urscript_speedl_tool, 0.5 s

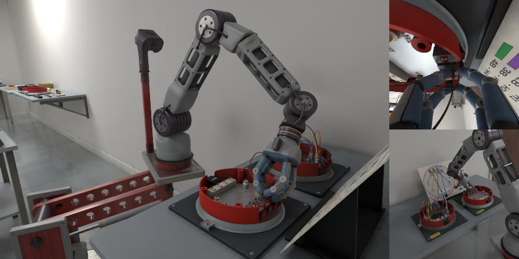R 181 339 591, -43 78 -45, 67 -5 -74, 12, tips 18 -13 144, 18 15 147, -18 7 146, -18 -8 146. Base. Camera 414, -1 27 96, 100 2 0

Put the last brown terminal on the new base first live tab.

speedl(in_tool([-0.005, 0.000, -0.026, 0.00, 0.00, 0.00]), a=5)
rq_move(235)
set_thumb([0.000, -0.003, 0.001])
set_index([0.000, 0.005, 0.000])
set_middle([0.000, 0.000, 0.000])
set_ring([0.000, 0.000, 0.000])
set_base([0.000, 0.000, 0.000])
